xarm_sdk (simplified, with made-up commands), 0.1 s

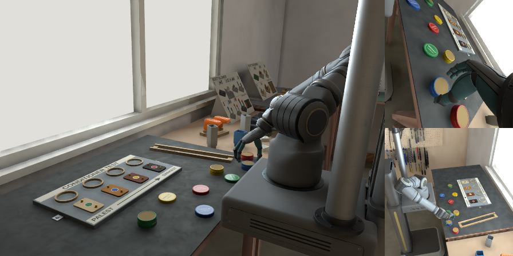R 257 -249 38, 0 0 -100, 81 58 0, 58, tips 12 4 105, 18 74 106, 3 75 105. Base. Camera -66 758 453, 46 -84 -28, -87 -49 2
arm.set_servo_cartesian([257.2, -249.5, 38.3, 179.9, 0.1, 125.5])
arm.set_gripper_position(616)
arm.move_thumb(12.4, 3.7, 104.8)
arm.move_index(17.7, 74.4, 105.6)
arm.move_middle(3.5, 75.1, 105.4)
base.move(0.0, 0.0, 0.0)

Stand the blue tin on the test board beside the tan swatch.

arm.set_servo_cartesian([257.3, -249.6, 23.5, 179.9, 0.1, 125.5])
arm.set_gripper_position(618)
arm.move_thumb(12.6, 3.0, 104.8)
arm.move_index(17.7, 74.6, 105.5)
arm.move_middle(3.4, 74.9, 105.4)
base.move(0.1, -0.2, 0.0)
